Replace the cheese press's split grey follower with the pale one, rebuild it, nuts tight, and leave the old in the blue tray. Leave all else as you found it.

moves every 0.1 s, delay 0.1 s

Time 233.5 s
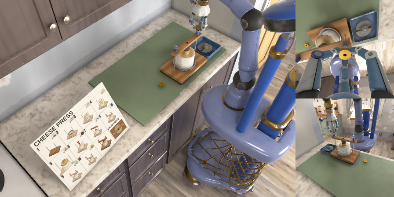C551 R570740571500600500599500490026t500479646i519511646m483511646e611680500

R500500501500511500500t500499500i500501500m499500500
R501500501500466501500t500498500i501501500m498500500
R500500500500444501500t500498500i502501500m498501500
R500500500500439500500t500497499i503501499m498502499
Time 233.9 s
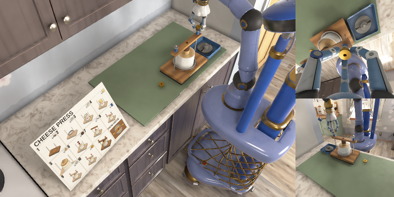C551 R570740571500600500600500493031t500477647i520513647m480511647e611680500

R500500500501440500500
R500499500500440500500t500498500i501500500m497502500
R501499500500439500500
R500500501500439501500i501500501
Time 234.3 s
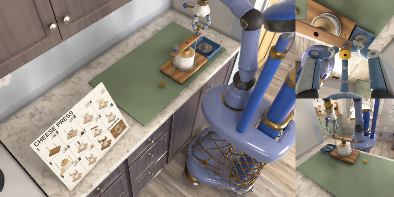C551 R570740571500600500567500574036t500474646i523513646m478513646e611680501

R500500500500440501500t500499500
R500500500500440500500
R500500500501439500500
R500500500500440500500
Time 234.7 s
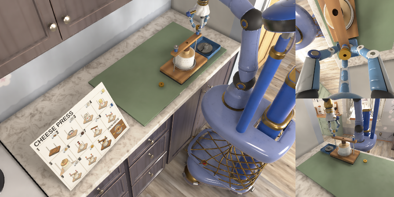C551 R570740571500600500484500599038t500473646i523513647m477514646e611680501

R500499500500440500500
R500500500500440500500
R500500500500440500500
R500500500500440500500
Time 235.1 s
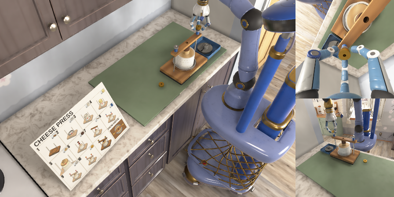C551 R570740571500600500413500549038t500473646i523513647m477514646e612680501

R500500500500439501500
R500500500500439501500
R500499500501439500500
R500500500501440500500
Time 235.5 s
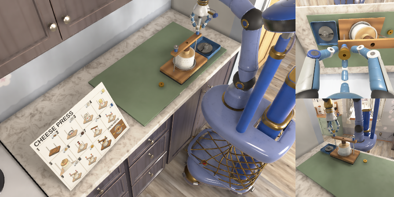C551 R570740571500600500407500463038t500473646i523513647m477514646e612680501

R500500500500440500500
R500500500500440500500t500502500i497498500m502498500
R500500500501439500500t500504500i495497500m504497500
R500499500501444501500
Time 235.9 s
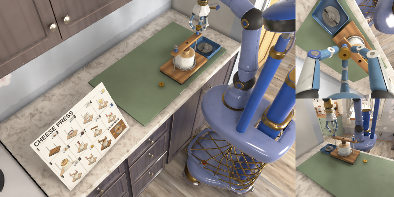C551 R570740572500600500471500404036t500474646i522513647m478513646e612680502

R501499500500464500500t500504500i495497499m504498500
R500500500t500504500i497499499m504498500
R499500500500498500500t500502501i499500500m501500500
Rt500504498i493495497m507496497
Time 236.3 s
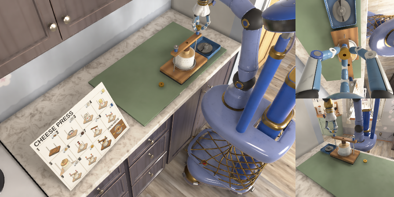C551 R570740572500600500514500401029t500478647i519511647m481511647e613680502

Rt500509495i486491493m513493493
R500500500500504500500t500513493i481488489m518490490
R500500500500525500500
R500500500500548500500t500512495i482490490
R500500501500558500500m516490492
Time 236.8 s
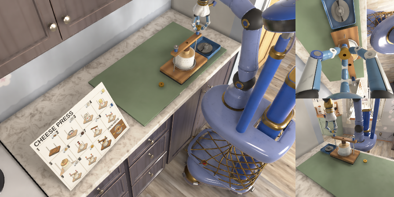C551 R570740571500600500498500400026t500479646i518510646m483510646e613680501

R500500501500560500500
R500499501499560500500m515490492
R500500500499561500500
R500500500500561500500
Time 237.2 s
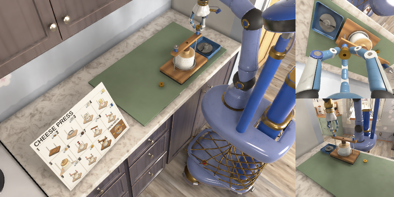C551 R570740572500600500423500437026t500479646i518510646m483510646e612680501

R501500500500560500500
R501500500499560500500
R501499500499561500500
R501500500499561499500
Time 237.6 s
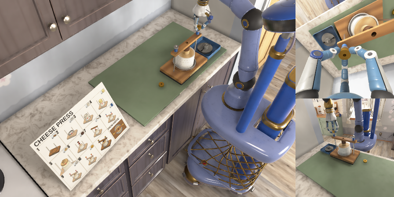C551 R570740572500600500402500521026t500479646i518510646m482510646e612680501

R501500499500560499500
R501500499500561500500
R501500499500560500500
R500500499499560500500
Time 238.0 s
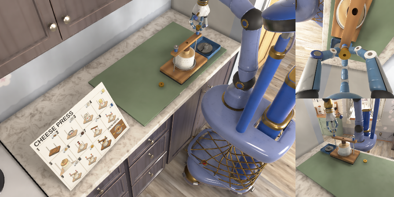C551 R570740572500600500456500590025t500479646i518510646m483510646e612680501

R500500499499561500500
R500500499500561500500
R500500499500561500500
R500500499500560500500
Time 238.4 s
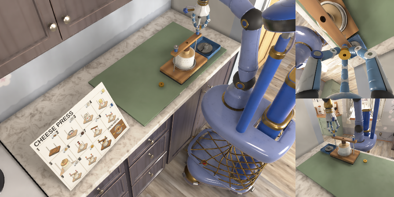C551 R570740572500600500543500590025t500479646i518510646m483510646e612680501

R499500499500560500500
R499500499500560500500
R499500499499560500500t500509496i486493493m512492494e496500498
R499500499499561500500t500503499i495498498m504497498
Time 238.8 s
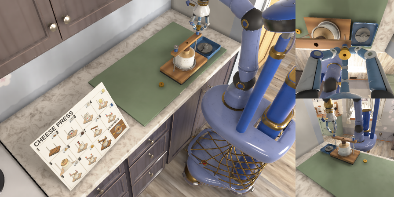C551 R570740572500600500597500524025t500479646i518510646m483510646e612680501

R499500500500553500500t500499500i501500500m499500500
R500500500500511500500i501500500m499500500
R500500500500466500500t500498500i501501500m498500500
R500500500500444500500t500498500i501501500m498501500
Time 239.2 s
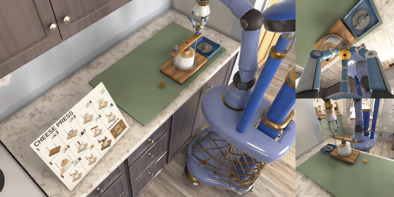C551 R570740571500600500593500464029t500477646i520511647m481511646e611680500

R500499500501440500500t500497500i502501500m498502500
R500499500501439501500t500499500
R500500500500439501500
R500500501500439500500i501501500m498501500
